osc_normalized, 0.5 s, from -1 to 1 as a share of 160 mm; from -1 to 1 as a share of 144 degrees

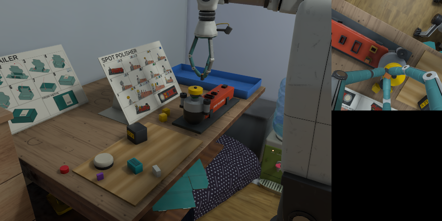R 478 -446 961, -1 1 -100, 2 100 1, 9, tips 0 -10 199, 9 5 200, -10 6 199. Base. Camera -3 468 1297, 53 -73 -44, -81 -59 0

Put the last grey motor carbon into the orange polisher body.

[-0.023, -0.204, -0.520, 0.000, -0.002, 0.003, 1.00, 0.000, 0.000, 0.000, 0.000, 0.000, 0.000, 0.000, 0.000, 0.000, 0.000, 0.000, 0.000]
